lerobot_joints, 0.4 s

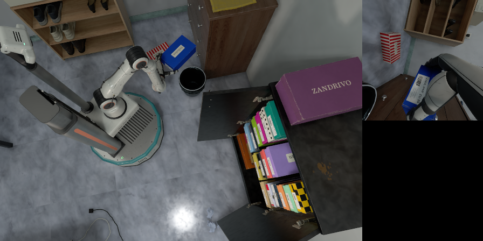R joints 22 46 130 -36 -79 -47, 612 -16 437, 89 -7 -45, 8 100 0, 136, tips 22 -17 174, 31 154 173, 6 153 175, -17 159 166, -39 149 145. Torso joints 176. Base. Camera -12 -738 1987, 19 21 -96, 63 -78 -5
{"j1.pos": 22.2, "j2.pos": 46.0, "j3.pos": 130.3, "j4.pos": -36.5, "j5.pos": -79.0, "j6.pos": -47.0, "grip.pos": 100, "thumb_x.pos": 22.5, "thumb_y.pos": -16.7, "thumb_z.pos": 173.6, "index_x.pos": 30.6, "index_y.pos": 154.2, "index_z.pos": 173.4, "middle_x.pos": 6.1, "middle_y.pos": 153.1, "middle_z.pos": 175.3, "ring_x.pos": -17.1, "ring_y.pos": 159.3, "ring_z.pos": 165.8, "little_x.pos": -39.0, "little_y.pos": 148.8, "little_z.pos": 144.6, "t1.pos": 176.1, "forward.pos": 0.0, "left.pos": 0.0, "turn_left.pos": 0.0}

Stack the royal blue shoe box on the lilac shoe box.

{"j1.pos": 38.9, "j2.pos": 39.2, "j3.pos": 134.7, "j4.pos": -57.3, "j5.pos": -80.7, "j6.pos": -43.8, "grip.pos": 99, "thumb_x.pos": 15.1, "thumb_y.pos": 8.8, "thumb_z.pos": 175.5, "index_x.pos": 28.9, "index_y.pos": 123.2, "index_z.pos": 180.4, "middle_x.pos": 6.4, "middle_y.pos": 140.2, "middle_z.pos": 176.4, "ring_x.pos": -16.0, "ring_y.pos": 150.7, "ring_z.pos": 168.9, "little_x.pos": -38.0, "little_y.pos": 149.3, "little_z.pos": 144.6, "t1.pos": 176.1, "forward.pos": -0.1, "left.pos": 0.0, "turn_left.pos": 0.0}
